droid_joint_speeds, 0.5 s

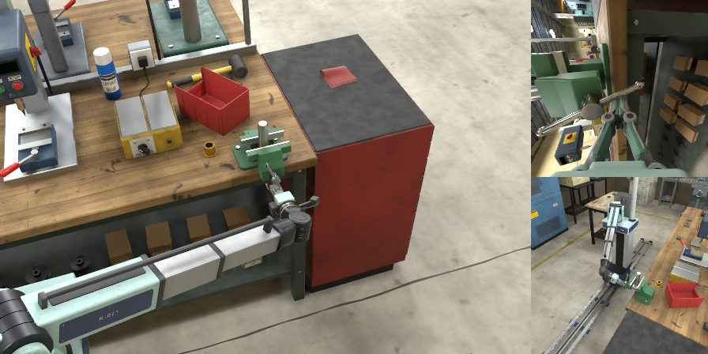R joints -21 71 157 177 82 -66 -15, 748 491 7, 0 97 -25, 0 -25 -97, 0. Torso joints 715. Base. Camera 389 -721 1315, 19 69 -70, 95 -30 -4

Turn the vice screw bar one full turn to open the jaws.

[0.03, 0.11, 0.011, 0.011, -0.05, -0.04, 0.11, 1.00, 0.000, 0.000, 0.000, -0.001]
